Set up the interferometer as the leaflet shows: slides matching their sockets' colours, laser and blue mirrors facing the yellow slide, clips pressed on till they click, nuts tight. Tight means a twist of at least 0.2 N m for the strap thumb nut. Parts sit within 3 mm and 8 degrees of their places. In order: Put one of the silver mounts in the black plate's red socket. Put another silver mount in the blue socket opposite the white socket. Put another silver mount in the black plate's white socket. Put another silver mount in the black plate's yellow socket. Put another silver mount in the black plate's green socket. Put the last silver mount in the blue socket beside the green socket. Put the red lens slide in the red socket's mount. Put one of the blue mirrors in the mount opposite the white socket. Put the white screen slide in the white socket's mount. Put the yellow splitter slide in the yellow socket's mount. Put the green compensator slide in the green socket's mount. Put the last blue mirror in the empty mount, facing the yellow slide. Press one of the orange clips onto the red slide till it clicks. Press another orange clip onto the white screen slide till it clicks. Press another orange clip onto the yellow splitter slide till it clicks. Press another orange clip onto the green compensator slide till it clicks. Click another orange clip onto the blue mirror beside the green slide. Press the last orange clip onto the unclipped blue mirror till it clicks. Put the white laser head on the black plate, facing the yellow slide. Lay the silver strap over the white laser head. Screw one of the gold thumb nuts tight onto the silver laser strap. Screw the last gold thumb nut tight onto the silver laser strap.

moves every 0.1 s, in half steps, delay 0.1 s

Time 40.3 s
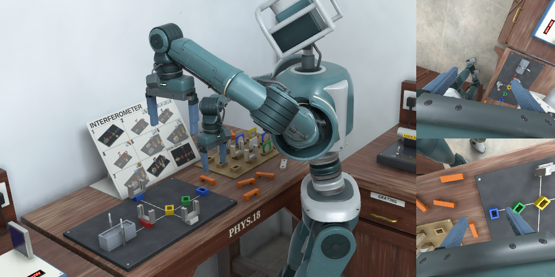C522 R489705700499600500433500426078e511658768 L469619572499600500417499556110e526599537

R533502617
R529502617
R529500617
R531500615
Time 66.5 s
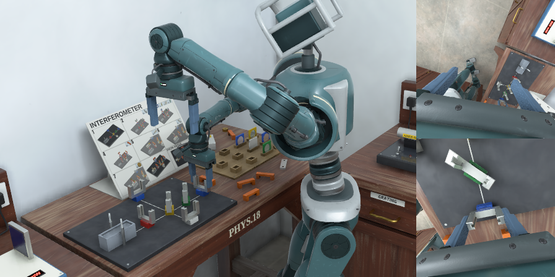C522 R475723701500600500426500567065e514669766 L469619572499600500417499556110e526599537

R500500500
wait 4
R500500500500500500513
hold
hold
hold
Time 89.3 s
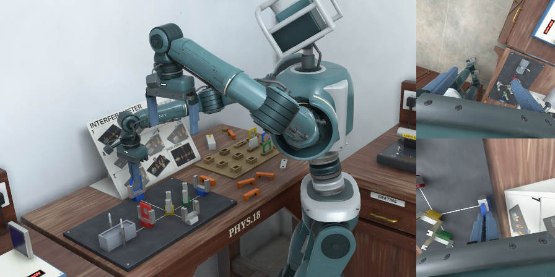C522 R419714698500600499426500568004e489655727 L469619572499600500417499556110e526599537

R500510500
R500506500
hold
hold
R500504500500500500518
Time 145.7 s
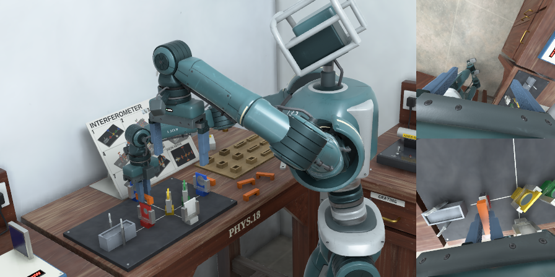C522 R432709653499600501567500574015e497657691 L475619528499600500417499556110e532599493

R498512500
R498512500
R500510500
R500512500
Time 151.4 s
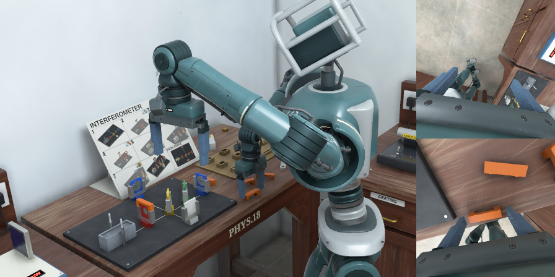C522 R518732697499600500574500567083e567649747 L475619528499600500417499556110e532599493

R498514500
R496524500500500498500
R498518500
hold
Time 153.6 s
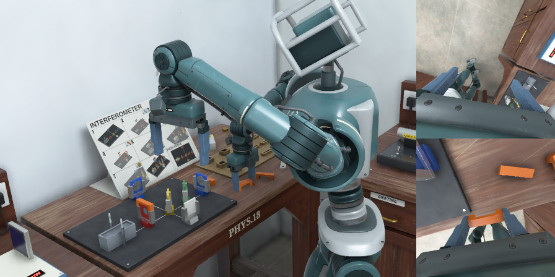C522 R510721692500600500573500569065e562651746 L475619528499600500417499556110e532599493

R427426430500496500500
R422440422500496500500
R416454417500496500500
R412470417500496500500
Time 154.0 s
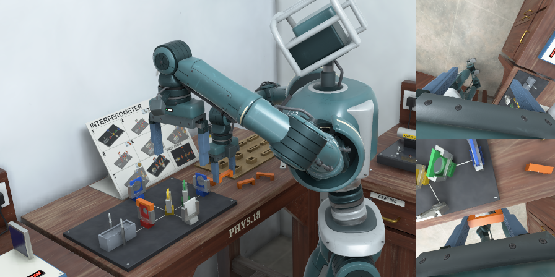C522 R493705677500600500570500571065e541659739 L475619528499600500417499556110e532599493

R410486417500496500500
R415506425500496502500
R427520436500496502500
R445528454
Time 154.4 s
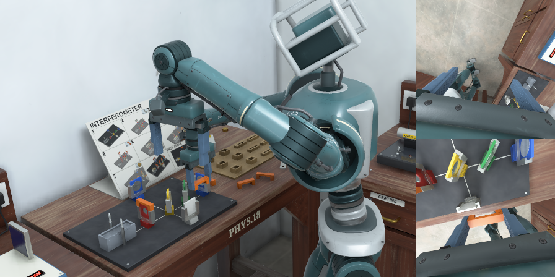C522 R474704660500600500568499573065e518663722 L475619528499600500417499556110e532599493

R462528469500498502500
R479518484
hold
hold
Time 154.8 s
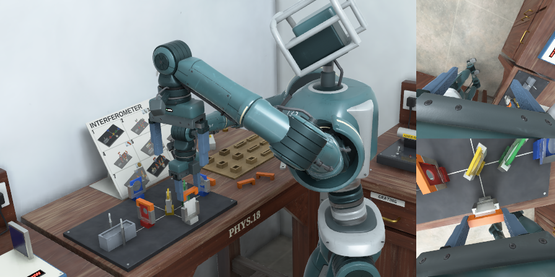C522 R467708654500600501567500574065e512665714 L475619528499600500417499556110e532599493

hold
R500502500
R500506500
R500510502498500500500
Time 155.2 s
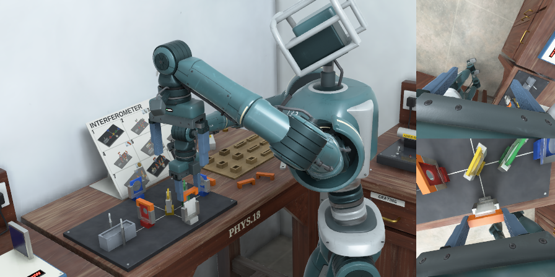C522 R467708655500600500567500574065e512665714 L475619528499600500417499556110e532599493

R500512502
R500510502
R500510502
R500512500
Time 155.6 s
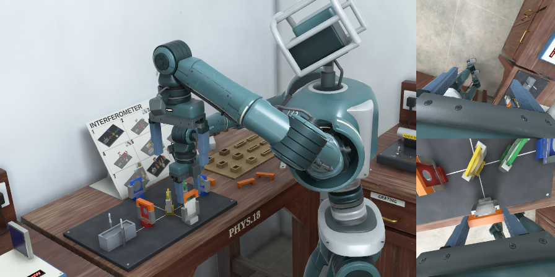C522 R467711655500600500567501574065e513666714 L475619528499600500417499556110e532599493

R500512500
R500510500
R500510500
R500510500
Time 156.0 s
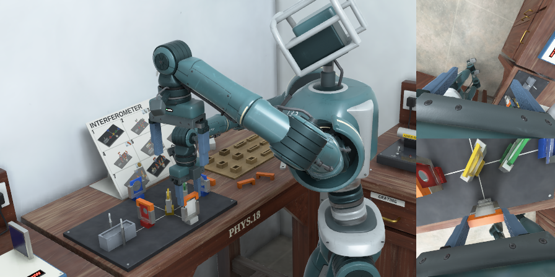C522 R467713655500600500567500574065e513667714 L475619528499600500417499556110e532599493

R500510500
R500510500
R500510500
R500514500
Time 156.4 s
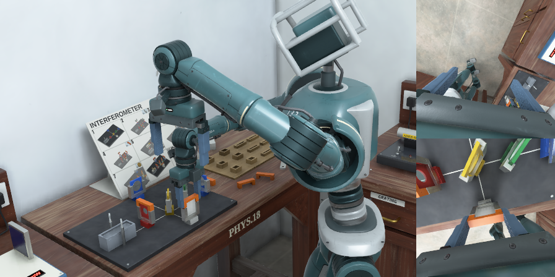C522 R467714655500600500567500574065e513668714 L475619528499600500417499556110e532599493

R500518500
R500522500
R502526500
R502530500
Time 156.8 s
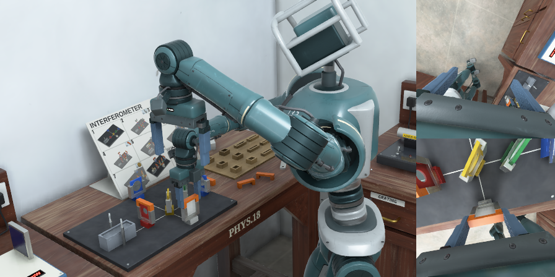C522 R467715655499600500567501574065e513668714 L475619528499600500417499556110e532599493

hold
R498502500
hold
hold
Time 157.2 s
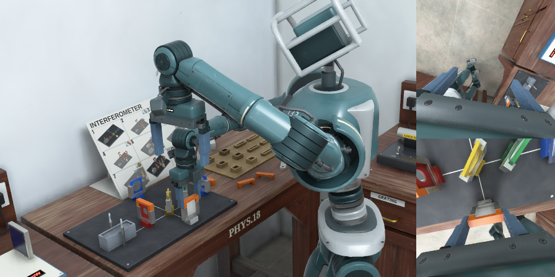C522 R467715655500600500567500574065e513668714 L475619528499600500417499556110e532599493

R500502500
hold
hold
R500502500500500500518
hold
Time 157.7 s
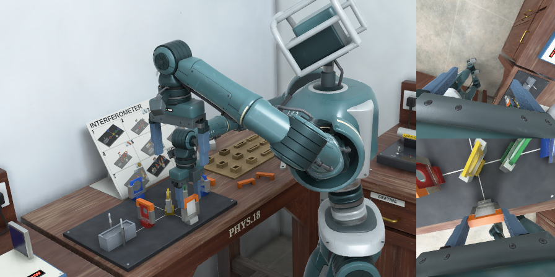C522 R467715655500600500567500574065e513668714 L475619528499600500417499556110e532599493

hold
hold
hold
hold
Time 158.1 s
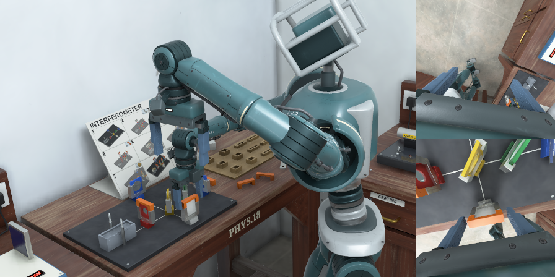C522 R467715655500600500567500574083e513668714 L475619528499600500417499556110e532599493

R502466502
R501432508
R502414530e498450528
R508416557e513438547
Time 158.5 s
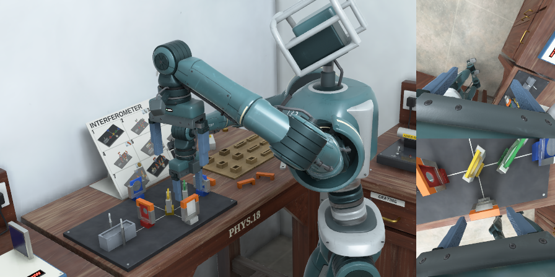C522 R467705656500600500567500574083e512665715 L475619528499600500417499556110e532599493

R512440585e537452563
R514470605
R517490616
R517498618
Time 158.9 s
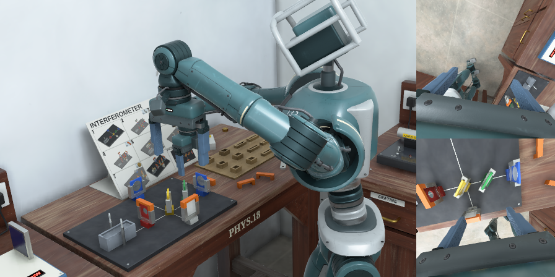C522 R470694676500600500567501574083e520655727 L475619528499600500417499556110e532599493

R517502620
R517502620
R517500618
R517504618
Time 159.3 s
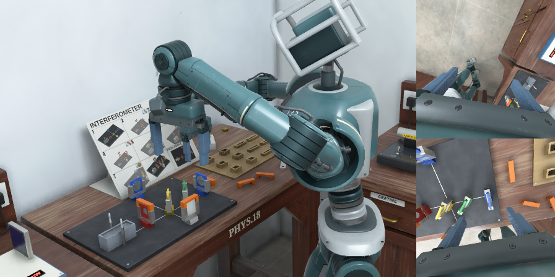C522 R475694702500600499567501574083e537651739 L475619528499600500417499556110e532599493

R516520611
R515544599
R511576569
R505600540
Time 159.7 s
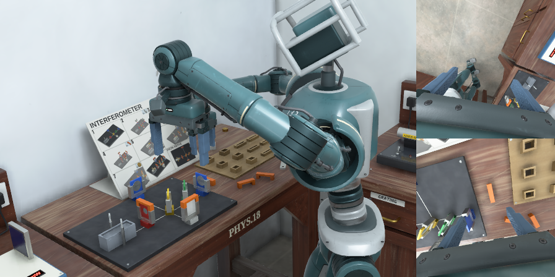C522 R479701724500600499567501574083e550648745 L475619528499600500417499556110e532599493

R503602518
R501590508
R502570504
R502552502502498502500
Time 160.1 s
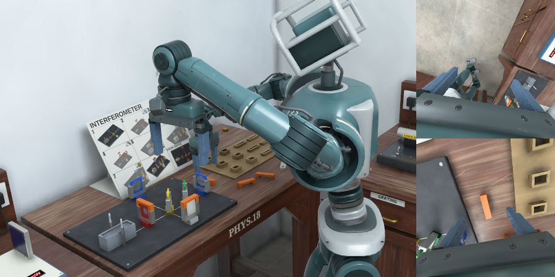C522 R479720728500600499567501574083e552653744 L475619528499600500417499556110e532599493

R500528500
R500508500500500500500
hold
hold
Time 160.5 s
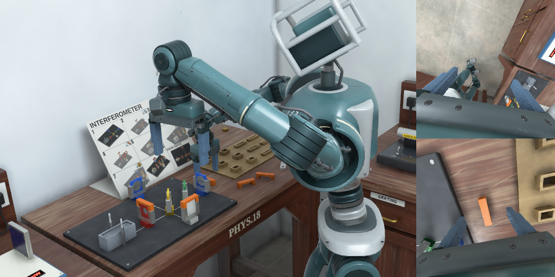C522 R479727729500600500567501574083e552655744 L475619528499600500417499556110e532599493

R500500500500500500460
R500500500500500500460
R500500500500500500460
R500500500500500500465
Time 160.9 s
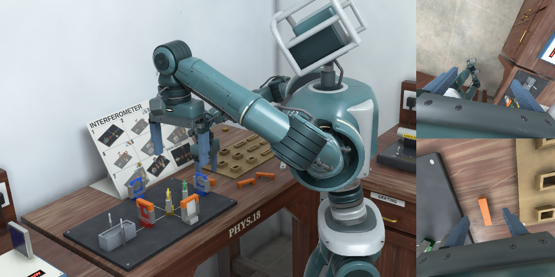C522 R479727729500600500567501574063e551655744 L475619528499600500417499556110e532599493

hold
hold
hold
hold
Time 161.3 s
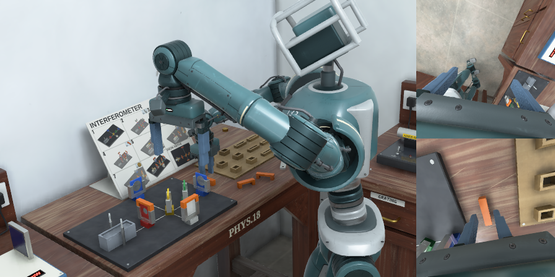C522 R479727729500600500567501574033e551655744 L475619528499600500417499556110e532599493

R500502500
R500516500
R500532500
R500534500
R500526500
